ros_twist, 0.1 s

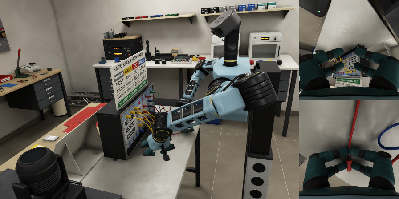R 322 -203 792, 3 2 -100, 74 -67 1, 0, tips 19 -6 109, 19 7 109, -19 12 108, -19 -11 108. L 315 364 1045, 34 -43 -84, 79 61 0, 21, tips 19 18 109, 19 -19 109, -19 -19 109, -19 19 109. Base. Camera 15 1094 1607, 36 -85 -38, -93 -36 -8

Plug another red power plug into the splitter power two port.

right_twist: {linear: {x: 0.000, y: -0.001, z: 0.137}, angular: {x: -0.01, y: 0.02, z: 0.13}}
right_gripper: {position: 0.000}
right_thumb: {thumb_x: 0.000, thumb_y: 0.000, thumb_z: 0.000}
right_index: {index_x: 0.000, index_y: 0.000, index_z: 0.000}
right_middle: {middle_x: 0.000, middle_y: 0.000, middle_z: 0.000}
right_ring: {ring_x: 0.000, ring_y: 0.000, ring_z: 0.000}
left_twist: {linear: {x: 0.000, y: 0.000, z: 0.000}, angular: {x: 0.00, y: 0.00, z: 0.00}}
left_gripper: {position: 0.020}
left_thumb: {thumb_x: 0.000, thumb_y: 0.000, thumb_z: 0.000}
left_index: {index_x: 0.000, index_y: 0.000, index_z: 0.000}
left_middle: {middle_x: 0.000, middle_y: 0.000, middle_z: 0.000}
left_ring: {ring_x: 0.000, ring_y: 0.000, ring_z: 0.000}
cmd_vel: {linear: {x: 0.000, y: 0.000}, angular: {z: 0.00}}
